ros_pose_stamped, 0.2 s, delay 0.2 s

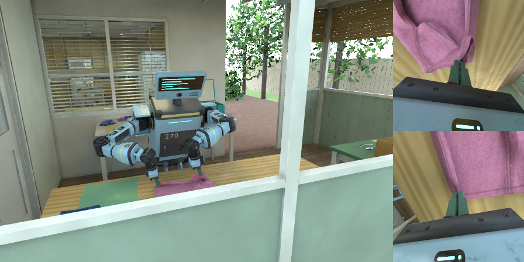R 416 -225 847, -22 26 -94, 95 -17 -26, 3. L 475 25 891, -14 30 -94, -89 38 25, 2. Base. Camera 1818 -474 1547, -91 32 -26, 34 94 -2
right_pose: {position: {x: 0.4158, y: -0.2249, z: 0.8473}, orientation: {x: -0.766, y: -0.620, z: 0.003, w: 0.170}}
right_gripper: {position: 0.0025}
left_pose: {position: {x: 0.4754, y: 0.0249, z: 0.8908}, orientation: {x: -0.532, y: 0.830, z: 0.167, w: 0.022}}
left_gripper: {position: 0.0025}
base: {forward: 0.0000, left: 0.0000, turn_left: 0.000}

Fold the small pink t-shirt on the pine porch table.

right_pose: {position: {x: 0.4297, y: -0.2272, z: 0.8380}, orientation: {x: -0.780, y: -0.595, z: 0.020, w: 0.194}}
right_gripper: {position: 0.0037}
left_pose: {position: {x: 0.5091, y: 0.0209, z: 0.8687}, orientation: {x: -0.469, y: 0.868, z: 0.163, w: -0.022}}
left_gripper: {position: 0.0023}
